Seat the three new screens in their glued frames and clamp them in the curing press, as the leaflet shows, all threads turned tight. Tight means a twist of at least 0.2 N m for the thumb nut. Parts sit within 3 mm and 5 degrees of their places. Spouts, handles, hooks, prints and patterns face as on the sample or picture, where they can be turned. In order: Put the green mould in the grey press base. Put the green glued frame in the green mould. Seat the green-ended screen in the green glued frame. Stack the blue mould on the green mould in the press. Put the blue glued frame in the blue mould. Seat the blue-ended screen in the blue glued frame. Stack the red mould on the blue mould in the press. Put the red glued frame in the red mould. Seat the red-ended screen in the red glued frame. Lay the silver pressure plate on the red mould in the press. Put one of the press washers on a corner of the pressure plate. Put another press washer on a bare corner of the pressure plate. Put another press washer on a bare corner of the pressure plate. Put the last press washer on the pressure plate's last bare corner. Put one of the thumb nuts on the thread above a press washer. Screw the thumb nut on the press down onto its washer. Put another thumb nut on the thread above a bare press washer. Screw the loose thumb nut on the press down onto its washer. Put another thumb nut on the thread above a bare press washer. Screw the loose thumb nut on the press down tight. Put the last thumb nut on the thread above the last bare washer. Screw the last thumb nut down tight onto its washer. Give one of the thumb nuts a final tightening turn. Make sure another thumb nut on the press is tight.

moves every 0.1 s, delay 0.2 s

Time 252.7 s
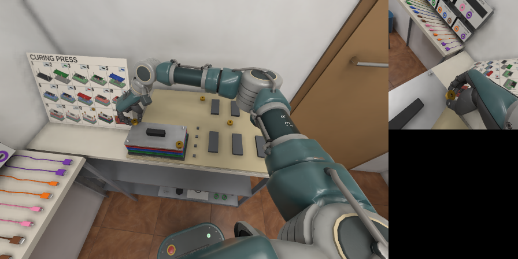C554 R440617347500600500402500480018t514530624i524563626m506562625r490543556l478542551e541566329 E483553

R499499499500507500500
R499499499500506500500
hold
hold
R499499499501504500500
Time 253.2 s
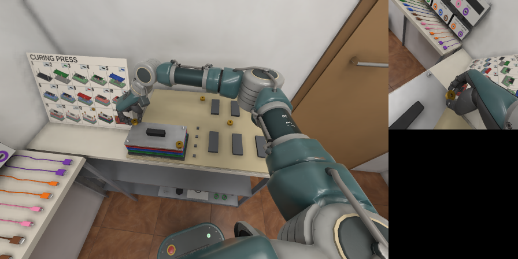C554 R440617347500600500401500487018t514530624i524563626m506562625r490543556l478542551e542565329 E483553

R499499499500508500500e505494500
hold
hold
hold
R499499499501505500500
